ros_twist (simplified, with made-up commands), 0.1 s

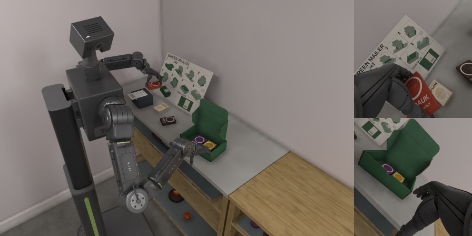R 419 -250 100, 17 4 -98, 95 25 17, 81, tips 13 -10 103, 18 89 104, 3 90 106, -10 90 102, -24 88 86. L 472 351 191, -3 0 -100, -100 3 3, 81, tips 12 11 103, 17 -88 105, 2 -86 105, -10 -85 103, -23 -83 88. Base. Camera -145 -1052 1053, 39 70 -59, 87 -48 0

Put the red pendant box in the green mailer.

right_twist: {linear: {x: 0.002, y: 0.004, z: 0.000}, angular: {x: 0.00, y: 0.00, z: 0.00}}
right_gripper: {position: 0.081}
right_thumb: {thumb_x: 0.000, thumb_y: 0.000, thumb_z: 0.000}
right_index: {index_x: 0.000, index_y: 0.000, index_z: 0.000}
right_middle: {middle_x: 0.000, middle_y: 0.000, middle_z: 0.000}
right_ring: {ring_x: 0.000, ring_y: 0.000, ring_z: 0.000}
right_little: {little_x: 0.000, little_y: 0.000, little_z: 0.000}
left_twist: {linear: {x: 0.002, y: 0.005, z: -0.003}, angular: {x: 0.00, y: 0.00, z: 0.00}}
left_gripper: {position: 0.070}
left_thumb: {thumb_x: 0.000, thumb_y: 0.000, thumb_z: 0.000}
left_index: {index_x: 0.000, index_y: 0.000, index_z: 0.000}
left_middle: {middle_x: 0.000, middle_y: 0.000, middle_z: 0.000}
left_ring: {ring_x: 0.000, ring_y: 0.000, ring_z: 0.000}
left_little: {little_x: 0.000, little_y: 0.000, little_z: 0.000}
cmd_vel: {linear: {x: -0.017, y: -0.262}, angular: {z: 0.29}}
